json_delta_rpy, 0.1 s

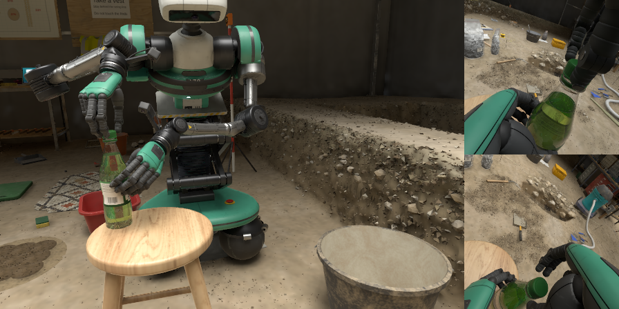R 598 -253 689, 0 1 -100, 89 -45 0, 44, tips 15 17 124, 24 76 125, 7 77 125, -10 40 65, -22 40 58. L 596 -253 564, 11 -81 -58, -99 -12 -2, 53, tips 15 -14 124, 21 -81 125, 4 -82 125, -13 -76 122, -27 -78 109. Camera 1375 -143 795, -95 22 -23, 23 97 -3

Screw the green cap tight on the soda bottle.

{"right": {"position": {"x": -0.8, "y": 0.4, "z": -0.2}, "rotation": {"roll": -0.2, "pitch": 0.1, "yaw": 9.8}, "grip": 0.47, "little": {"little_x": 0.0, "little_y": -0.1, "little_z": 1.1}}, "left": {"grip": 0.40}}
